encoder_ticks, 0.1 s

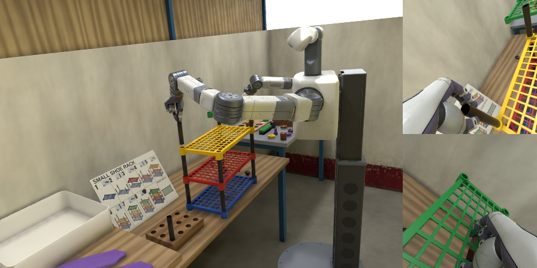R joints -5 82 11 119 60 -72 46, 481 -450 352, 0 0 -100, 96 -28 0, 32, tips 15 13 124, 16 76 125, 6 45 62, -10 43 56, -22 42 51. L joints 102 43 -84 81 101 -67 -7, 643 170 490, 0 -2 -100, -70 72 -2, 13, tips 15 -32 124, 24 -60 126, 6 -61 125, -10 -43 56, -22 -42 51. Torso joints 706. Base. Camera 50 1474 848, 33 -89 -30, -94 -32 -10
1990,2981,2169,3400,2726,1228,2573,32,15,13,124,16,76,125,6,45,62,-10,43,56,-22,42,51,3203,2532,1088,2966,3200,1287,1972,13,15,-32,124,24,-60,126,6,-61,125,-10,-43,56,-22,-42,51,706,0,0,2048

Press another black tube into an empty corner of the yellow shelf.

1990,2981,2170,3400,2727,1228,2572,17,16,30,122,17,60,122,6,45,62,-11,42,56,-21,41,52,3189,2544,1088,2983,3193,1303,1976,0,18,-53,117,22,-48,121,6,-51,121,-10,-43,55,-22,-42,51,706,0,0,2048
